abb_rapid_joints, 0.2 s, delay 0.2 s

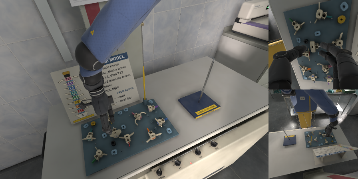R joints 126 -6 -133 101 -34 35 -147, 645 176 96, -16 2 -99, 95 -26 -16, 42, tips 0 -33 177, 15 31 178, -15 31 178. Torso joints 655. Base. Camera 264 183 616, 69 -27 -67, -44 -89 -9
MoveAbsJ [125.6,-5.7,-133.0,101.3,-34.1,35.3,-147.2], vmax, fine, tool0;
g_MoveTo 42.1;
Set_thumb [0.0,-33.2,176.6];
Set_index [15.2,31.4,178.1];
Set_middle [-15.2,31.3,178.1];
Set_torso [654.7];
Set_base [0.0,0.0,0.0];

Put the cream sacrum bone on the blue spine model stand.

MoveAbsJ [125.5,-6.4,-134.2,101.2,-32.7,34.6,-152.2], vmax, fine, tool0;
g_MoveTo 42.2;
Set_thumb [0.0,-32.6,176.1];
Set_index [15.2,31.2,177.9];
Set_middle [-15.2,31.2,177.9];
Set_base [0.2,0.1,0.0];
